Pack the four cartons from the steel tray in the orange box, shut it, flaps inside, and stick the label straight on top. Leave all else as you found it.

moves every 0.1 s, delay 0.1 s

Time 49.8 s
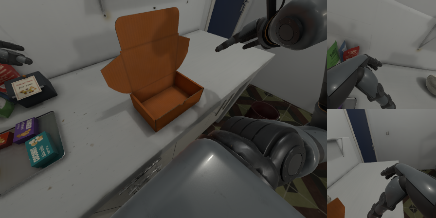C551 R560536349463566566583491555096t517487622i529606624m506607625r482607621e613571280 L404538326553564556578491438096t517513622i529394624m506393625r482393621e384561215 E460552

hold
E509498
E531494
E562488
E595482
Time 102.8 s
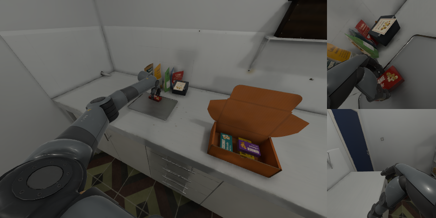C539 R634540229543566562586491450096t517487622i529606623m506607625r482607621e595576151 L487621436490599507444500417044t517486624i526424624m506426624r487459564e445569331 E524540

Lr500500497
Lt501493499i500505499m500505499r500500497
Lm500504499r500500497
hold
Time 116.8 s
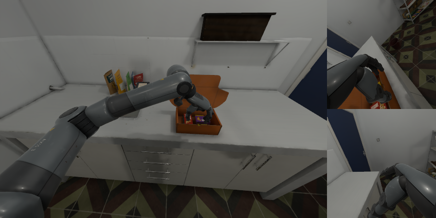C535 R618542291508566575600491497096t517487622i529606623m506607625r482607621e621577204 L526584347499599512400500495060t517492624i527415625m506415624r487460566e426562303 E496536

E435492
hold
hold
hold
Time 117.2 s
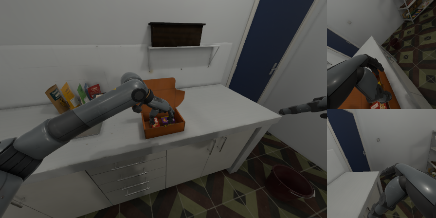C534 R601542315491566575598491519096t517487622i529606623m506607625r482607621e623577231 L499585349497599512404500473060t517492624i527415625m506415624r487460566e411563284 E483534

hold
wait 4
Rr501485501
Rr504457493
Rr505438466
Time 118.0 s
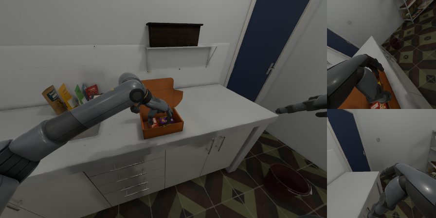C534 R601542315491566575598491520096t517487622i529606623m506607625r483598622e623577231 L499585349497599512404500473060t517492624i527415625m506415624r487460566e411563284 E483534

Rr503451449
Rr501477457
hold
Rr500499493
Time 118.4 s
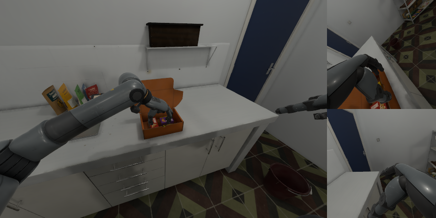C534 R601542315491566575598491520096t517487622i529606623m506607625r487540572e623577231 L499585349497599512404500473060t517492624i527415625m506415624r487460566e411563284 E483534

Rr500500496
R499500500
R497500502500498501500
R494501505500496503500
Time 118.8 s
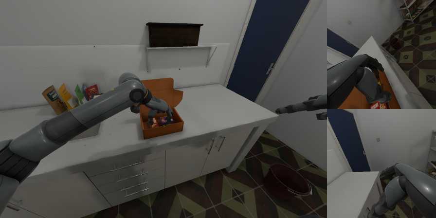C533 R600542315491566575598491520096t517487622i529606623m506607625r487540567e623577231 L499585349497599512404500473060t517492624i527415625m506415624r487460566e411563284 E483534

R490501507501494506500
R486500509501493508500
R483500511500491510500e502498507
R479500512501489512500e501499506
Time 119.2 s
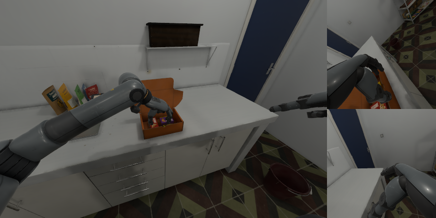C534 R595542319477564574596500529096t517487622i529606623m506607625r487540567e624577234 L499585349497599512404500473060t517492624i527415625m506415624r487460566e411562284 E483534

R474499513501487514500e502502509
R471496513500485517500e502500513
R468494513500484520500e501500515
R466491512500484522500e501500516
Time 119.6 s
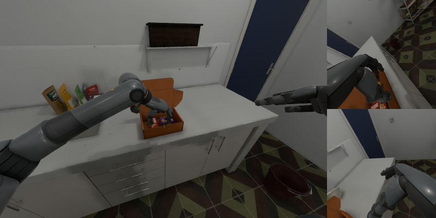C533 R582541325449555567585521548096t517487622i529606623m506607625r487540567e625577240 L499585349497599512404500473060t517492624i527415625m506415624r487460566e411563284 E483534

R464487511499484525500e502500516
R464483510498483529500e500499518
R465478509496483532500e501500518
R468472508494484534500e501498519
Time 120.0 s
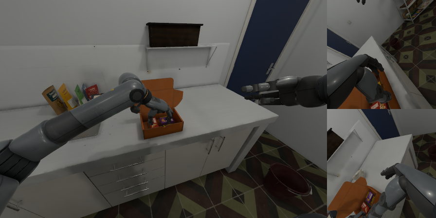C533 R566534329418529549556551565096t517487622i529606623m506607625r487540567e626577247 L499585349497599512404500473060t517492624i527415625m506415624r487460566e411563284 E483534

R473467509492485537500e500497519
R478462512489486540500e499497522
R485459517486487542500e499497523
R491458524482489543500
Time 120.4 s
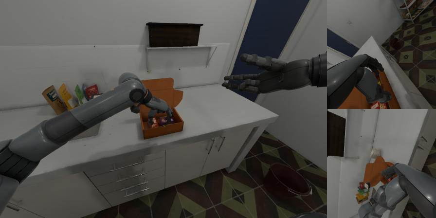C533 R554517333406482528504578563096t517487622i529606623m506607625r487540567e625574257 L499585349497599512404500473060t517492624i527415625m506415624r487460566e411563284 E483534

R494463531480492542500
R492473535479494537500
R487484537479496531500e494499526
R481491537478497526500e492500529
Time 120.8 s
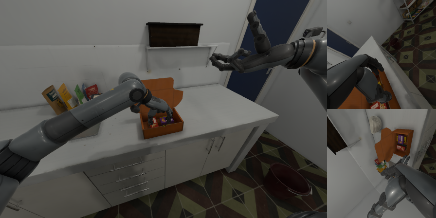C534 R551502347425440530451579536096t517487622i529606623m506607625r487540567e624572268 L499585349497599512404500473060t517492624i527415625m506415624r487460566e411562284 E483534

R477496537478497524500e492496528
R476501538477498522500e492493526
R477504540476499521500e492492524
R478507540475500520500e491490524
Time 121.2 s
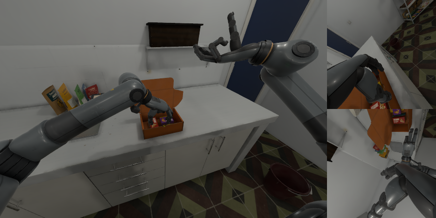C534 R543500364447431549424564508096t517487622i529606623m506607625r487540567e620569279 L499585349497599512404500473060t517492624i527415625m506415624r487460566e411562284 E483534

R479511540474501519500
R481514541474503518500
R484518541474505517500
R488521541474507517500
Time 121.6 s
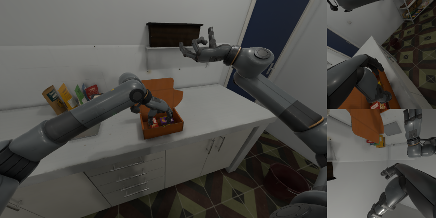C534 R534506383467442574409539490096t517487622i529606623m506607625r487540567e616564288 L499585349497599512404500473060t517492624i527415625m506415624r487460566e411563284 E483534

R493523540475508517500
R500525539476510517500
R506526538477513517500
R512522538478515520500
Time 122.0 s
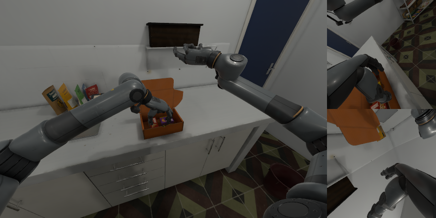C534 R533517402490468594401510493096t517487622i529606623m506607625r487540567e613557294 L499585349497599512404500473060t517492624i527415625m506415624r487460566e411563284 E483534

R512509537481515525500
R504493534486513529500e481494524 Le500500500
R492480529489511531500e475496529
R480473523491509531500e469496532 Le500500500
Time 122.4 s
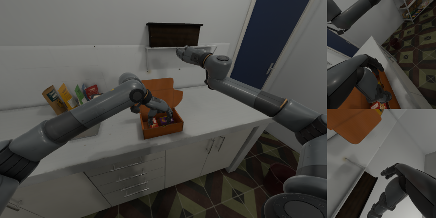C534 R537520418517494598405473514096t517487622i529606623m506607625r487540567e605554304 L499585349497599512404500473060t517492624i527415625m506415624r487460566e411562284 E483534

R471472517492508529500e464493532 L499500500
R468470512492508529500e461489530
R475467508489508533500e461488526
R495474506483510539500
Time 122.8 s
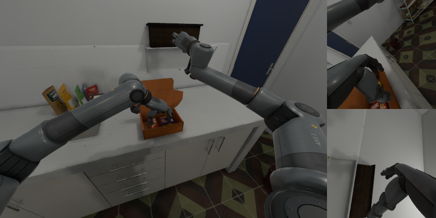C534 R527509425526518595429438532096t517487622i529606623m506607625r487540567e589550316 L499585349497599512404500473060t517492624i527415625m506415624r487460566e411563284 E483534

R516489505477510542500e477498512
R526506502474507539500e485505508
R524518499472503535500e489509506
R517525495471501532500e490510505
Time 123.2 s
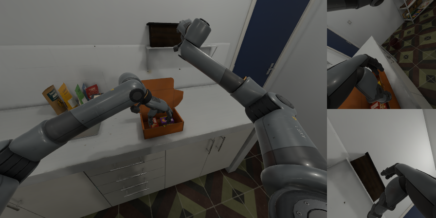C533 R533509426513562577476426563096t517487622i529606623m506607625r487540567e582551321 L499585349497599512404500473060t517492624i527415625m506415624r487460566e411563284 E483534

R508527491472498528500e491508504
R501526487472496525500e492508504
R496523482474493522500e493507503
R495521480476492520500e495507502
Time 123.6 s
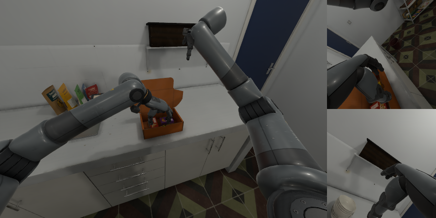C534 R534522420478587544498455589096t517487622i529606623m506607625r487540567e579555322 L499585349497599512404500473060t517492624i527415625m506415624r487460566e411562284 E483534

R497519480478491517500e494507503
R499516482481491515500
R503514486484493514500
R509513490487495512500
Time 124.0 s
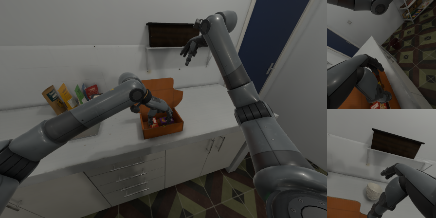C534 R532530411452587511494484598096t517487622i529606623m506607625r487540567e578558322 L499585349497599512404500473060t517492624i527415625m506415624r487460566e411563284 E483534

R514512493490497510500
R517512497493499508500e503510498
R516510499495500507500
R514509500496501505500
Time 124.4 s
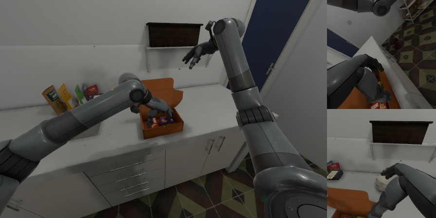C534 R538535408439579498491496600096t517487622i529606623m506607625r487540567e579562321 L499585349497599512404500473060t517492624i527415625m506415624r487460566e411563284 E483534

R512507500497501504500
R509504500498500503500
R505502500
hold
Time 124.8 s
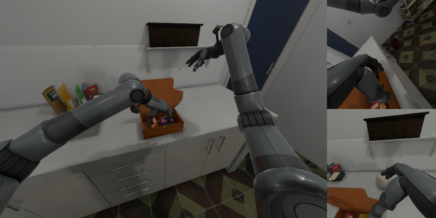C534 R542538408435575495492500600096t517487622i529606623m506607625r487540567e581564320 L499585349497599512404500473060t517492624i527415625m506415624r487460566e411563284 E483534

R500500500500501500500
hold
hold
R501509502t500502501i500498501m500498500 L476506499504488492500t500498500i500502500m500502500
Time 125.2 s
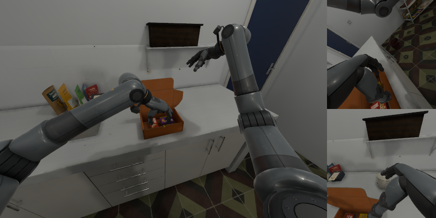C534 R542538408435575496493500600096t517487622i529606623m506607625r487540567e581564320 L499585349497599512404500473060t517492624i527415625m506415624r487460566e411563284 E483534

R501518504t500507502i499493501m500492500 L452512498508475485500t500495500i500505500m500505500
R498521504t500511502i499489501m500488500 L441507498511468486500
R497520504500499500500t500510501i499488500m500488500 L444496501511465490500t500495500i500505500m500505500
R501521505t500512500i499489500m500488500 L453484509510465492500t500496500i500504500m500504500
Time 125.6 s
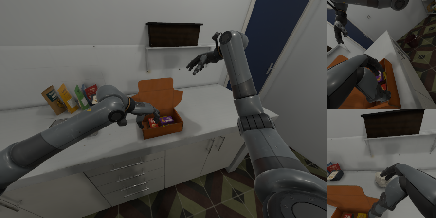C534 R543545410435576495493500600085t517496624i528596625m506598625r487540567e582569319 L480587349507597525422521441052t517488624i527420625m506420624r487460566e392573264 E483534

R504522507t500510500i499488500m500488500 L461476516509465492500t500501500i500501500m500500501
R504523507t500510500i499488500m500488500 L463470522508465490500t500496500i500502500m500502500
R501522506t500512500i499489500m500489500 L462467526508465488500t500499500i500501500m500501500
R499521505t500510500i500495500m500495500 L463468529506466484500t500498500i500502500
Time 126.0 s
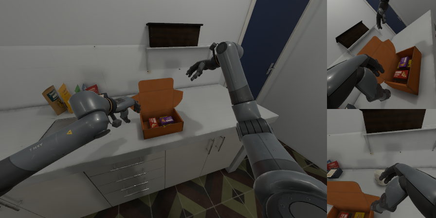C534 R543555412434575495492500600058t517508624i527582625m506583625r487540567e582573318 L462576357504592540465539415046t517485624i526423625m506422625r487460566e389576260 E483534

R500521505t500498500i500499500m500499500 L465471532504468480500t500499500i500501500
R502521506t500506499i500494499m500495499r500500499 L467479536500472476500i500499500
R502522506t500500499i500499500m500498500r500501500 L471488538497476473500i500499500
R501522506t500504500m500498500 L476502538492481470500
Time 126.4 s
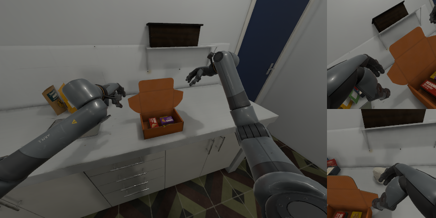C533 R544564415434575495492500600045t517514624i526576624m506577624r487540566e582578317 L448565371514588546518543412044t517484624i526423625m506423624r487460566e396579267 E483534

R500521506 L483514536488487468500
R500520506 L492524533486493466500
R501520505 L499527527487497468500
R501513503 L501518516492499479500
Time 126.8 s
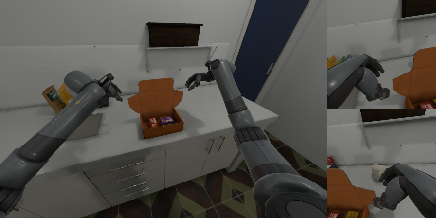C534 R544573417434575495492500600044t517516624i526577625m506577624r487541567e581581316 L443572386548580535547510412044t517484624i526423625m506423624r487460566e404582273 E483534

L501506505
hold
R500498498
hold
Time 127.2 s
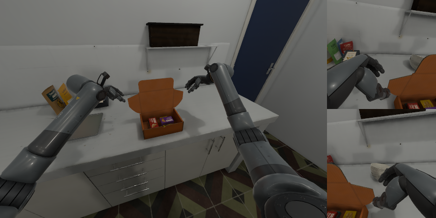C533 R544575418434575495492500600044t517516624i526577625m506577624r487541567e581581316 L443575388558575531548500412044t517484624i526423625m506423624r487460566e405583274 E483534

hold
L501501501
hold
L500500500
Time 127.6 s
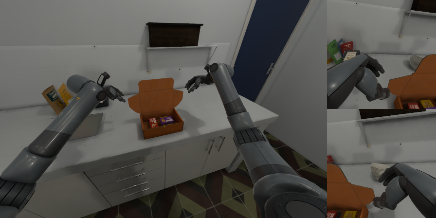C534 R544575418434575495492500600044t517516624i526577625m506577624r487541567e581581316 L444575388558575531548500412044t517484624i526423625m506423624r487460566e405583274 E483534

hold
hold
R493508499t500502500i500497500m500497500 L506508503t500497500i500503500m500503500
R486516498t500505500i500495500m500495500 L512516506t500495500i500505500m500505500
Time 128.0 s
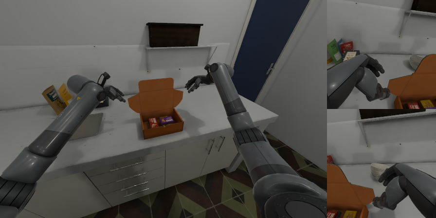C533 R543576418434575495492500600043t517517624i526577625m506576624r487541567e581582316 L444576389558575531548500412043t517483624i526423625m506423624r487460566e406583274 E483534

R484520499 L514519507t500495500i500505500m500505500
R485518499t500505500i500495500m500495500 L514518507t500496500i499505500m500505500
R485517498t500505500i500495500m500495500 L514518507t500496500i499505500m500505500
R486516498t500505500i500495500m500495500 L512516506t500496500i499505500m500505500
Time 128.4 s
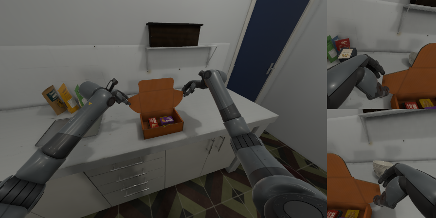C534 R536585417434575495492500600031t517523624i526570625m506570624r487541567e579587314 L451584392558575531547500412031t517478624i526430625m506430624r487460566e410586275 E483534

R491510499t500505500i500495500m500495500 L507509503t500496500i499506500m500505500
Rt500505500i500495500m500495500 L502503501t500495500i499506500m500505500
R500499500t500505500i500495500m500495500 Lt500495500i499506500m500505500
Rt500505500i499495500m500495500 Lt500495500i499506500m500505500
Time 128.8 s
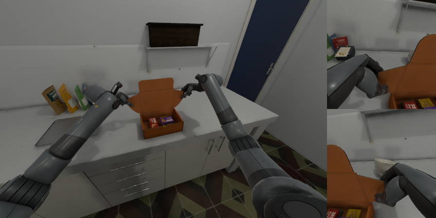C534 R534587417434575495492500600019t517528624i525564625m506564625r487541567e578589313 L452587393558575531548500412019t517472624i525437625m506436625r487460566e411587276 E483534

Rt499506500i499495500m500495500 Lt500495500i499506500m500505500
Rt499506500i499494500m500495500 Lt500495500i499506500m500505500
Rt500506500i499494500m500495500 Lt500495500i499506500m500505500
Rt500506500i499494500m500495500 Lt500495500i499506500m500505500
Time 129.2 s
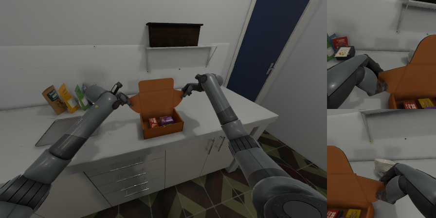C534 R534587417434575495492500600006t517535624i524558625m506558625r487541567e578589313 L452587393558575531548500412007t517467624i524444625m506442625r487460566e411587276 E483534

Rt500506500i499494500m500501500 L500499499t500495500m500505500
Rt500503499i500498499m500499499 Lt500495500i500503499m500506500
Rt502513495i499494497m500493497r500500498 L500499499t500498499i500503499m500501499
Rt504526488i499487494m500486494r500500497 Lt502486495i499509497m500506496r500499499
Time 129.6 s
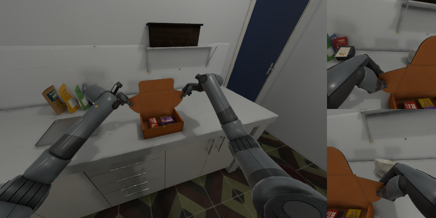C534 R534587417434575495492500600000t517539624i524554625m506557625r487541567e578589313 L452586393558575531548500412001t517464624i524448625m506445626r487460566e411587276 E483534

Rt505534482i499482492m500483491 Lt504473487i499515494m500512492r500500497
Ri499483492r500500497 Lt505465482i498519491m500517490
Ri499482492m500483491r500500497 Lm500516491r500500497
Li498519491m500516491r500500497e492493499
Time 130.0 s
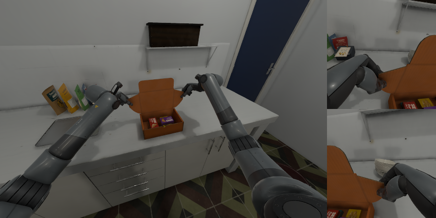C534 R534587417434575495492500600000t516541623i524553624m506556624r487541563e578589313 L453587393558575531547500412000t516461623i524449625m506446624r487460563e411587276 E483534

Rr500500497 Lr500500497e484483498
Lr500500497e481477497
Le482475497
Ri499482491r500501497 L499498499r500499497e483474497
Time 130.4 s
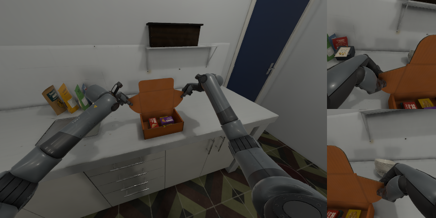C534 R534587417434575495492500600000t516541623i524553625m506555624r487541560e578589313 L453587393558575531547500412000t516461623i524449625m506446624r487460560e404579275 E483534

R501500498500502500500 L499498499500498500500e486475498
R501500494500509500500 L501499494500490500500e492489497
R501501488499518500500 L503500489500482500500r500499499e498501498
R500501485500522500500t506533483r500501499 L506500487500478500500
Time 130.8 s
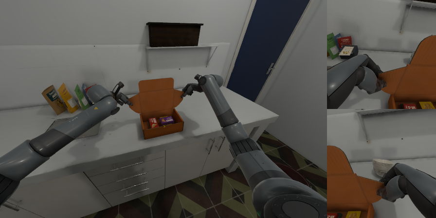C534 R534587415435575504506500600000t516541623i524552624m506555624r487542557e580594310 L454587391553575539559500419000t516461623i524449625m506446624r487459557e401573273 E483534

R499502485500522500500 L508501488500477501500
R497502485500522500500 L509501489500477500500
R496502486500522500500 L511501490500478500500
R494502486499522501500 L513501491500478500500
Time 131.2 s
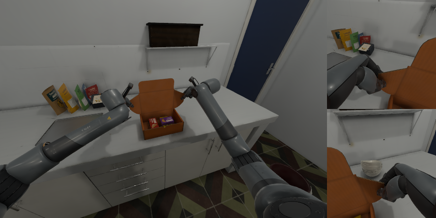C533 R534587410440576526539499592000t516541623i524552624m506556625r486543556e581602303 L456587386537575555583501444000t515461623i524450625m506445625r487458557e405576277 E483534

R492502486499523501500 L515501492499478500500
R490502487500523500500 L516501493499481500500e525498516
R489502488500522500500 L517501495499485500500t508468484m500517490r500499499e523497514
R487502488499520501500 L518501497500488500500e523497513
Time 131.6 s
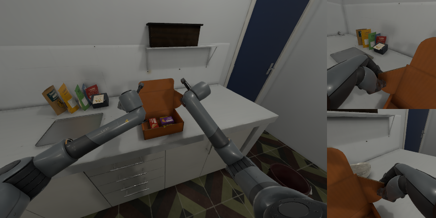C533 R532587405452575545568499573000t516541623i524553625m506555625r486543556e575606302 L461587383520575563595500470000t516461623i524449625m506446624r487458557e415577283 E483534

R485502489499517501500t507532483m500483490 L518500498500491500500
R484501490500513500500 L519500500499496500500t506467483i498521490m500515491
R483501491499508500500 L521500501499499500500
R482501493499504500500 L521500503m500512493
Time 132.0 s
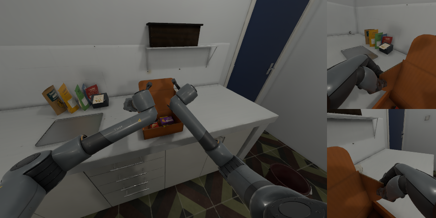C533 R527587400462575554582500557000t518541623i524555625m506553623r486543556e568607304 L467587383513575565598501479000t518461623i524447626m506450623r486457556e423576287 E483534

R483502494501501500500i498480490m500487493 L521501503501502500500
R488506492505499502500 L518504499505502501500e503497502
R493510489510498503500e512515481 L515508494510502503500m500510494
R497514486514498504500e518519472 L513512489514503504500
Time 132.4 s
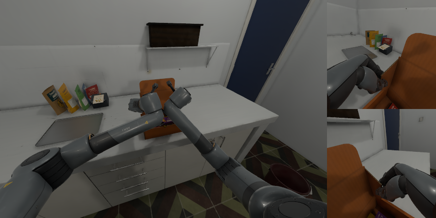C533 R524588397463569562584496554000t520540623i524557625m506552623r486543556e569611300 L472588382510569571598505482000t520461623i524445626m506450623r486457556e425576287 E483534

R498516485515497505500t502533482i498478490m500490494e519520466 L512515487516504504500
R498518486516497506500e519519464 L511517488516504504500t502467483m500509495e494521490
R498519487516497506500 L510518489516504505500e498526488
R500520489515497505500 L509519490515504505500e499527487
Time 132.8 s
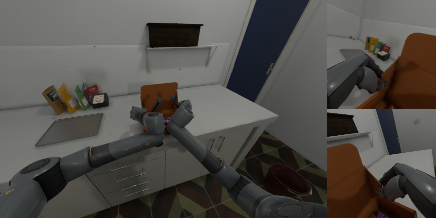C533 R525593392459549577585489552000t520540623i524557625m506552623r486543556e577618286 L473593377505550586597517484000t520461623i524445626m506450623r486457556e422584283 E483534

R501520492514496505500t501532482 L506519491514504504500e499526486
R502520494513496504500 L502520491513504504500t501468483e498525485
R503519496511497503500t501533483i498476489 L500519493511503504500e497522485
R501513499507497502500 L500513496506503503500t501468483i498527487e498513490
